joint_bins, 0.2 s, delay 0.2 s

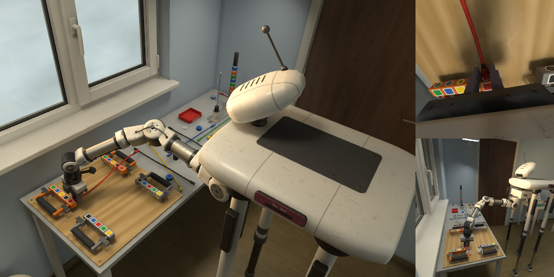R joints 7 100 -117 68 -73 67 147, 838 251 51, 8 0 -100, -100 1 -8, 22. Torso joints 581. Base. Camera -151 743 1155, 44 -67 -60, -80 -60 7

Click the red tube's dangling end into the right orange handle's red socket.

128 128 128 128 128 128 128 63 128 128 128 128
